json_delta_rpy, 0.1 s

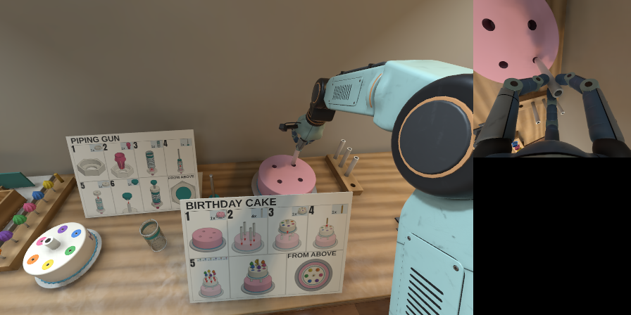R 593 -84 1008, 39 -3 -92, 80 -49 36, 13, tips 0 -14 145, 12 8 145, -14 7 146. Base. Head -6 42. Camera 60 202 1445, 73 -7 -67, -10 -100 0

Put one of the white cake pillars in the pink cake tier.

{"arm": {"position": {"x": 0.0, "y": -0.4, "z": -7.0}, "grip": 0.00}}
